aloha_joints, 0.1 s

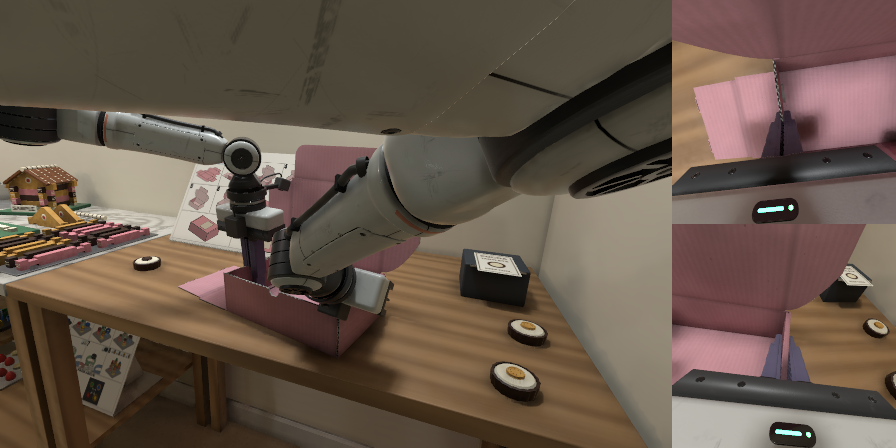R joints 92 31 -123 96 18 -53 108, 662 -166 33, 83 1 -55, 1 -100 0, 9. L joints 89 6 -104 51 94 -74 46, 609 65 16, 11 0 -99, 2 -100 0, 2. Torso joints 372. Base. Camera 181 -378 301, 83 51 -24, 53 -84 4
[1.554, 0.107, -1.812, 0.889, 1.636, -1.298, 0.807, 0.02, 1.606, 0.546, -2.155, 1.673, 0.321, -0.920, 1.880, 0.07, 0.372, 0.000, 0.000, 0.000]

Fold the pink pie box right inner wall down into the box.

[1.530, 0.095, -1.820, 0.865, 1.631, -1.280, 0.797, 0.00, 1.530, 0.522, -2.151, 1.620, 0.212, -0.935, 1.945, 0.05, 0.370, 0.000, 0.000, 0.000]
